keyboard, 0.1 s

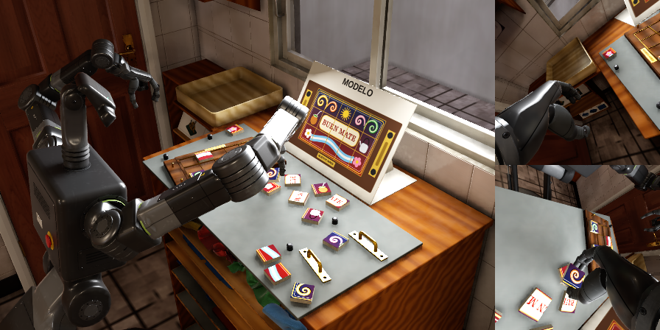R 13 846 1254, 24 96 16, -94 19 27, 43, tips 15 18 124, 23 77 125, 7 77 126, -10 43 56, -22 42 51. L -399 778 1627, 0 100 0, -78 0 -63, 58, tips 15 -10 125, 24 -83 125, 6 -83 125, -10 -41 66, -22 -39 60. Base. Camera 1811, -4 54 84, 100 7 0

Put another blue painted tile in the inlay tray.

R> a12 w21 i1 e8 j1 x15 L> x1
